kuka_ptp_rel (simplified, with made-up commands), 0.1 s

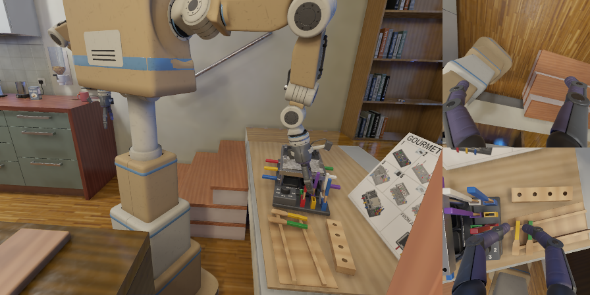R joints -25 95 -43 106 -20 -31 -97, 133 -620 143, 7 -33 -94, -97 -25 1, 20, tips 0 -19 146, 0 18 146. L joints 68 91 -124 136 -44 -36 -13, 105 415 179, 1 0 -100, 67 75 1, 126, tips 0 90 136, 0 -90 137. Torso joints 750. Base. Camera -570 -741 515, 78 51 -35, 56 -83 3

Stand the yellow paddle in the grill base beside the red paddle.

R: PTP_REL {A1 0.72, A2 -1.80, A3 0.95, A4 -4.95, A5 -1.83, A6 6.82, A7 -1.82}
